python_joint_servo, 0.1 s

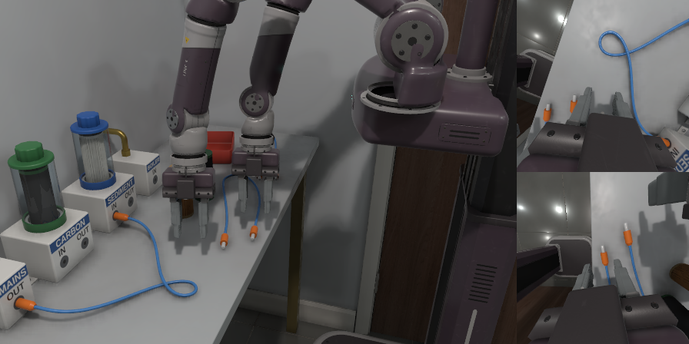R joints -48 53 28 81 39 15 -91, 326 157 868, -5 19 -98, 98 19 -1, 40. L joints 7 45 40 80 -37 20 135, 422 280 865, -6 20 -98, 96 27 0, 40. Torso joints 824. Base. Camera 62 999 1382, 26 -86 -44, -96 -30 0
right.servo_j([-0.830, 0.925, 0.484, 1.409, 0.684, 0.268, -1.585])
right.gripper.move(0.040)
left.servo_j([0.119, 0.785, 0.702, 1.403, -0.654, 0.349, 2.350])
left.gripper.move(0.040)
torso.move(0.824)
base.move(0.000, 0.000, 0.000)

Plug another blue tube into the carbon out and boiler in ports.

right.servo_j([-0.829, 0.929, 0.515, 1.383, 0.725, 0.257, -1.626])
left.servo_j([0.117, 0.788, 0.703, 1.401, -0.648, 0.351, 2.356])
